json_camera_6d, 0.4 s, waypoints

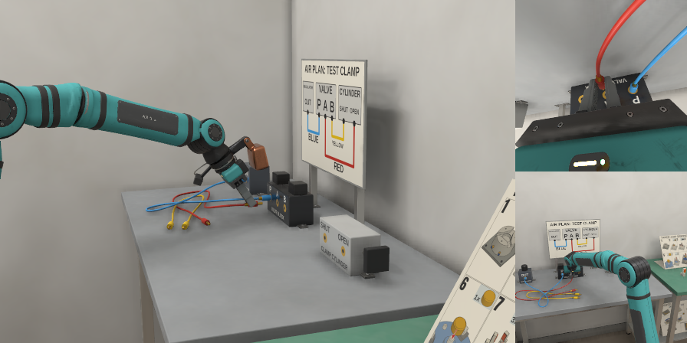R -20 82 1690, 53 79 30, -27 -18 94, 15. Camera 461, -2 -98 -19
{"arm": {"position": [-0.020, 0.082, 1.690], "rotation": [-0.799, 0.589, -0.121, -0.275, -0.178, 0.945], "gripper": 0.015}}

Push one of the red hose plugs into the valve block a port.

{"arm": {"position": [-0.015, 0.084, 1.692], "rotation": [-0.798, 0.589, -0.123, -0.277, -0.179, 0.944], "gripper": 0.000}}
